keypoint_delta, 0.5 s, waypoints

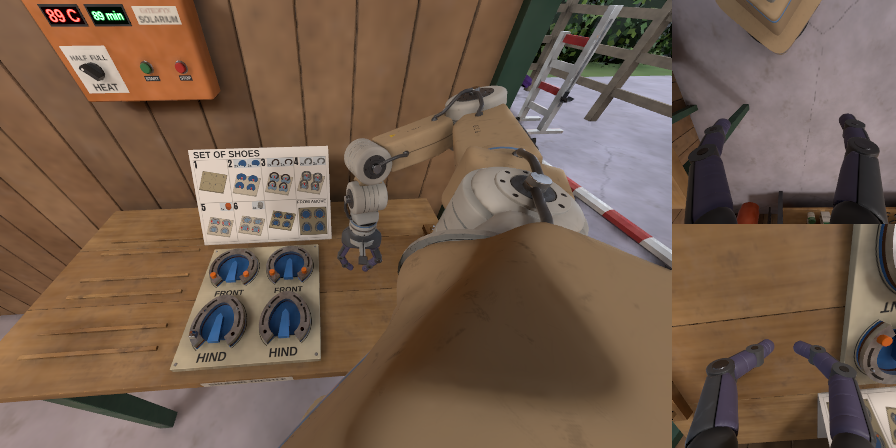R 60 530 380, -1 100 -1, -100 -1 9, 22, tips 0 -20 146, 0 19 146. L -414 515 -183, 0 100 0, 10 0 -100, 126, tips 0 74 147, 0 -73 147. Base. Head -56 44. Camera 612, 0 70 72, 100 0 0

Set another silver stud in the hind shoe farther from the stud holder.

R637501515507500504498501497t500500500i500500500 L500500500501499500501500500t500500500i500500500 B500500500
